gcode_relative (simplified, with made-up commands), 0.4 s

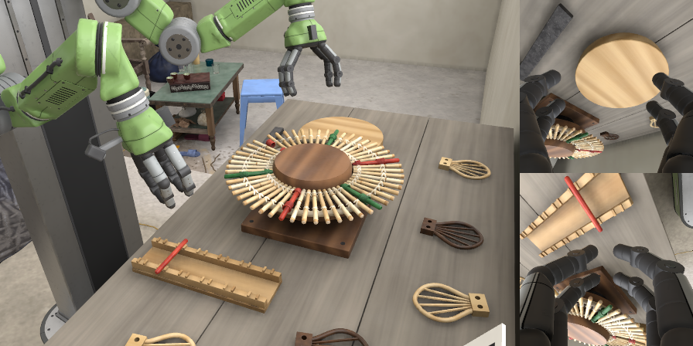R 427 -137 108, 30 11 -95, -90 36 -24, 16, tips 18 -16 147, 18 15 146, -18 16 147, -18 -16 146. L 417 347 128, 28 -18 -94, 53 85 0, 99, tips 18 58 147, 18 -57 147, -18 -58 147, -18 57 146. Base. Camera 929 -579 537, -50 69 -52, 82 57 -4

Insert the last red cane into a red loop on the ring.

T1 G91 G1 X8.2 Y-40.5 Z-8.0 A-7.0 B2.6 C13.8 S16.3
T2 G91 G1 X0.0 Y0.0 Z0.0 A0.0 B0.0 C0.0 S99.5
